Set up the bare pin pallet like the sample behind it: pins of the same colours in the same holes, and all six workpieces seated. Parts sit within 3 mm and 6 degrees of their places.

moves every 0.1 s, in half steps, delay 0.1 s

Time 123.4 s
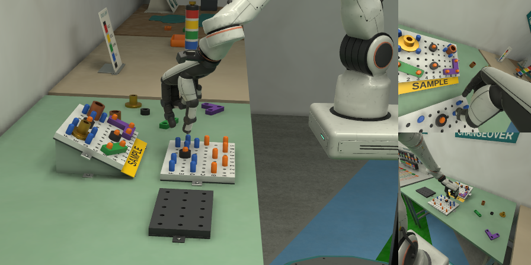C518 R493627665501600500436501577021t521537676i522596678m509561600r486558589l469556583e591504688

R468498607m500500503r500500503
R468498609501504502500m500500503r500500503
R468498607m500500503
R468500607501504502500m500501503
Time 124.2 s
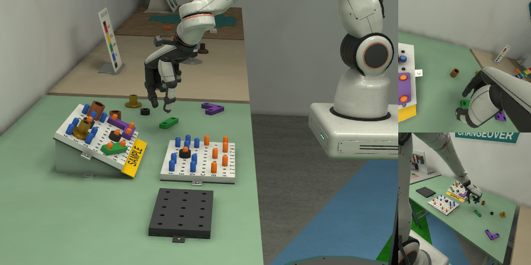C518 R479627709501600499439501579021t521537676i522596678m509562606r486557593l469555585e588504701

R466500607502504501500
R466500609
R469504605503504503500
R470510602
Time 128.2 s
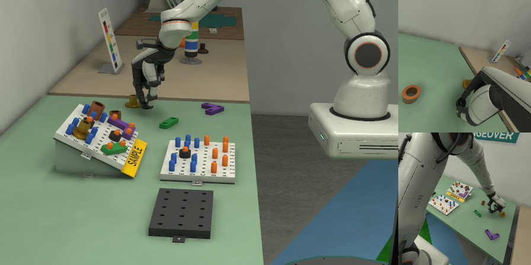C518 R467634750499600500443500582011t521542676i522587678m509562598r486558587l470557578e576510712

R545468411501498498500m500500496r500501496l500501497
R549484404498496499500
R549492404m500500496r499501496l500501497
R550496402499498498500
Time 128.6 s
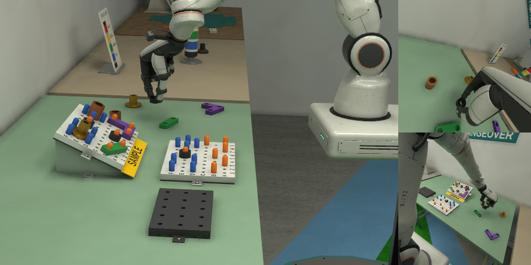C518 R475628733499600501442499581011t521542676i522587678m510562594r486558583l470558575e584505707

R547496403499498498500m500501497r499502498l500501498
R547496403499496498500
R549496406m500502498r500502499
R549496404
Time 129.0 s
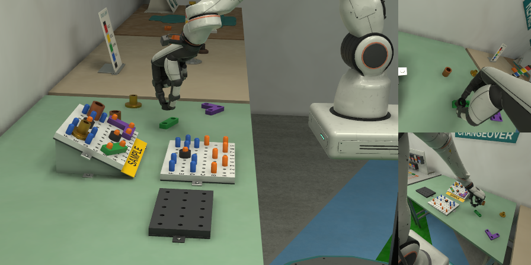C518 R485627712499600501440499580012t521542676i522587678m510563590r486560580l469559573e592502702

R549496404499498498500
R548496402499496498500
R547496403
R549496404497498497500
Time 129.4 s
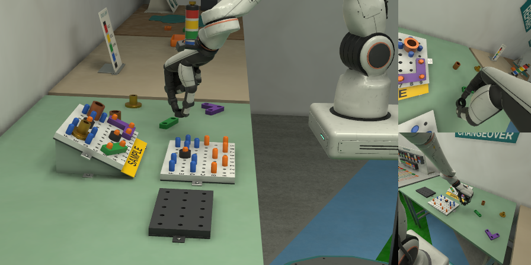C518 R495626692499600502439498579012t521542676i522587678m510564589r486561580l469559572e598501697

R549496404496498499500
R547496403496496499500
R548496402
R547496403499496498500
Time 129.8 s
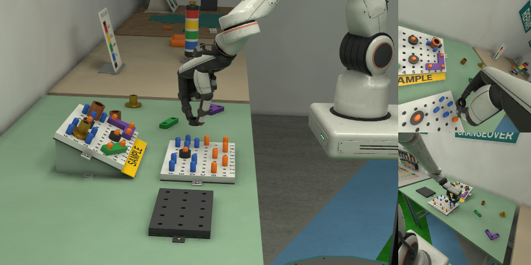C518 R506625668499600501437499578012t521542676i522587678m510564589r486561580l469559572e601501691

R546500407
R541508416
R533516432497498497500
R521524458
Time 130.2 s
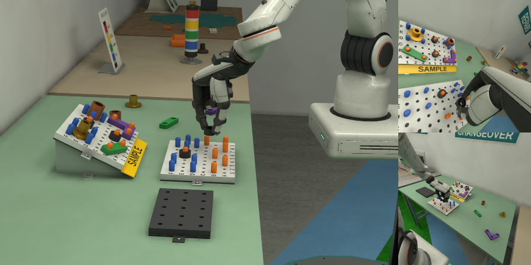C518 R515626650499600501437498577012t521542676i522587678m510564589r486561580l469559572e601502686

R510528480
R504520493498498499500
hold
hold
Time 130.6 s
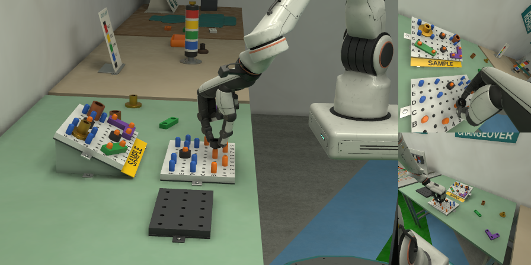C518 R517631644500600501436499576012t521542676i522587678m510564589r486561580l469559572e599503681

hold
hold
hold
R501498504
Rt503518495
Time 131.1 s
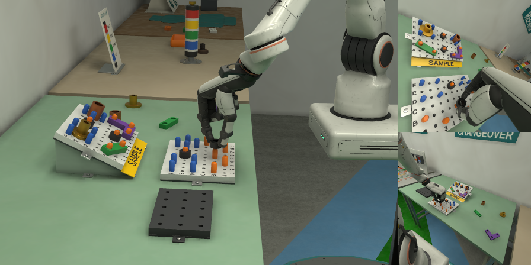C518 R517631644500600500435500576012t521542676i522587678m510564589r486561580l469559572e599503682

hold
hold
R499502502
R499508504
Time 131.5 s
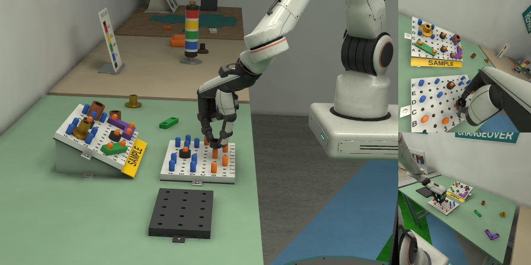C518 R517631644500600500435500576012t521542676i522587678m510564589r486561580l469559572e599503682

R499510504
R501510502
R501512502
R501512502
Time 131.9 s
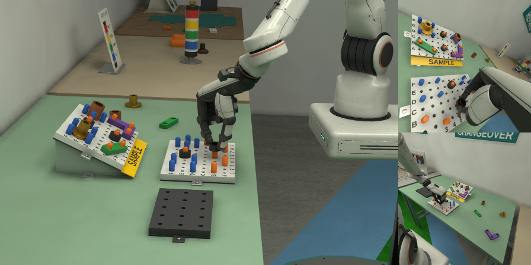C518 R517634645500600500435500576012t521542676i522587678m510564589r486561580l469559572e598504681

hold
hold
hold
R502506501
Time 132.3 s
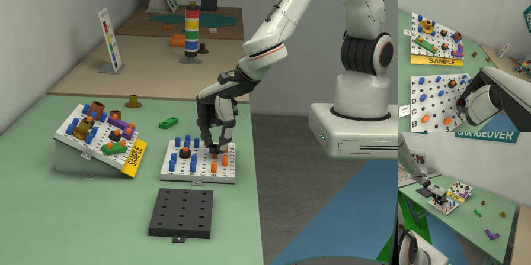C518 R517635645500600500435500576012t521542676i522587678m510564589r486561580l469559572e598504680

R502512501
R501516502
R499512502t502513497i502489497
R499510502t501505499i501496499
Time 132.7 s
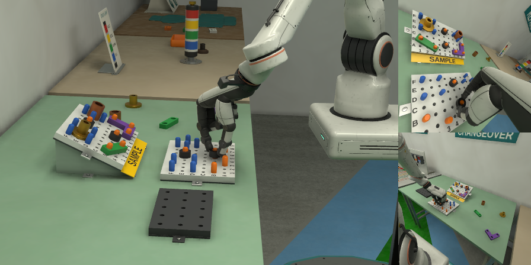C518 R517638645500600500435500576012t521542676i522587678m510564589r486561580l469559572e597505679

R501506502t500499500i500501500
R501502502t500499500
Rt500498500i499501500
Rt500498500i499502500
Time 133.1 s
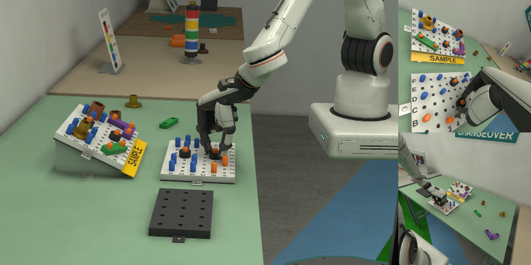C518 R517639645500600500435500576016t521540676i522589678m510564589r486561580l469559572e596505678

R502496501t500496500i500504500
R502480501
R498460506t500499500i500504500m500497505r500497504l501497504
R490446528500496500500m500499505r500497509l501496505
R479444556500492500500m499499510r500499507l501498508
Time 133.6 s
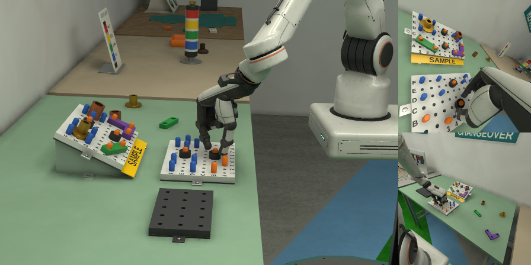C518 R517635645499600500435500576021t521537676i522593678m510563590r486560581l469558573e598504680

R469462583500488500500m499500507r500499504l500499506
R463484596500486500500m499500504r500500503l500500505
R461494603500486500500m500500503r500500503
R460498607500486500500m500500503r500500503l501500502
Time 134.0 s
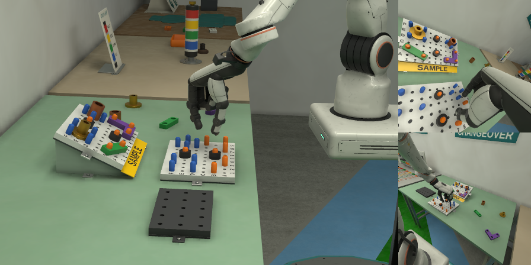C518 R510627663500600500428500569021t521537676i522596678m509562599r486558589l469556583e604499694

R461500605502488501500m500500503r500500503l501500502
R461500605501488502500m500500503
R461498603501486502500m500500503r500499502
R461498603501486502500m500500503
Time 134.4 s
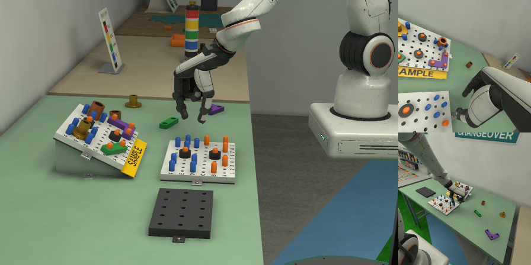C518 R502627683501600499422501562020t521537676i522596678m509562602r486558593l470556585e605499699

R459498605501488502500
R459500603501488502500
R461504605501488502500
R462512599501488502500
